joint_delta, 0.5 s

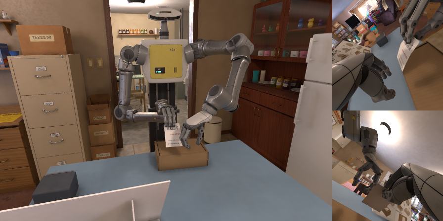R joints 3 12 -46 107 -74 -51 80, 566 -56 190, 82 -3 -57, 57 -2 82, 0, tips 18 45 134, 25 58 135, 6 58 134, -11 56 130. L joints 91 33 -126 73 1 25 88, 680 9 149, 0 -2 -100, -16 99 -2, 38, tips 14 -23 134, 25 -77 136, 6 -78 136, -12 -78 131. Torso joints 838. Base. Camera 1403 -227 542, -94 16 -31, 18 98 -2

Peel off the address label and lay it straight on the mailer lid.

R531494448462486446533500t495509496i499494498m500497498r500499499 L499500500500500500499500t500500500m500500500r500500500 B500500500
